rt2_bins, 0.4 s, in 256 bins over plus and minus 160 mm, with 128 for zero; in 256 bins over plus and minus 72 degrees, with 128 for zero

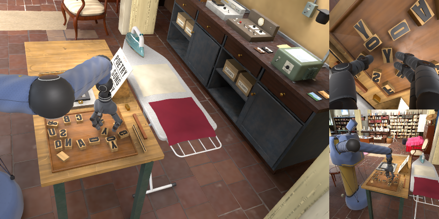R 771 -231 923, 7 -5 -100, -80 59 -9, 56, tips 0 -40 176, 15 39 178, -15 39 178. Base. Camera 506 -1172 1917, 40 65 -64, 91 -38 18

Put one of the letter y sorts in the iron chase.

0 125 130 129 131 132 56 160 128 128 128 128 128 128 128 128 128 128 128 128
